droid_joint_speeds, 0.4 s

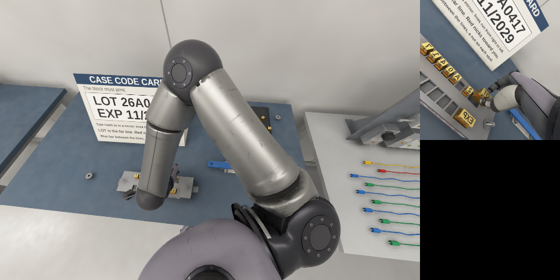R joints 123 -9 50 128 -102 -71 164, 327 33 79, 0 0 -100, 86 -51 0, 2, tips 13 30 105, 13 51 105, 6 38 53, -8 36 47. Torso joints 834. Base. Head -25 59. Camera 112 -29 641, 46 -21 -86, -42 -91 0

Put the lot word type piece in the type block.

[-0.05, 0.02, -0.04, 0.09, -0.21, -0.04, 0.19, 1.00, 0.000, 0.000, 0.000, 0.000, 0.000, 0.000, 0.000, 0.000, 0.000, 0.000, 0.000, 0.000, 0.000, 0.000, 0.000, 0.000, 0.00, 0.00]
